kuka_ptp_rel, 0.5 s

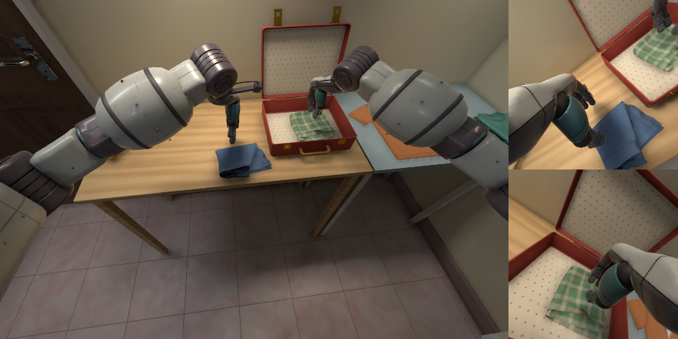R joints 76 50 -48 99 42 -70 39, 822 -298 97, 2 0 -100, 100 0 2, 17, tips 22 39 153, 30 75 154, 6 76 155. L joints 88 29 -64 103 45 -92 58, 732 9 111, -22 2 -98, -97 7 22, 69, tips 21 -13 153, 30 -103 155, 6 -103 154. Torso joints 435. Base. Head -6 54. Camera 210 -8 599, 59 -6 -81, -10 -99 0

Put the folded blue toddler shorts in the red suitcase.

R: PTP_REL {A1 1.36, A2 -3.63, A3 -1.30, A4 -5.32, A5 2.07, A6 -2.40, A7 -2.42}
R: GRIP(11.8)
R: SET_thumb({thumb_x -1.5, thumb_y -2.3, thumb_z 1.9})
R: SET_index({index_x 0.0, index_y 2.3, index_z 1.2})
R: SET_middle({middle_x 0.0, middle_y 1.5, middle_z 1.2})
L: GRIP(69.8)
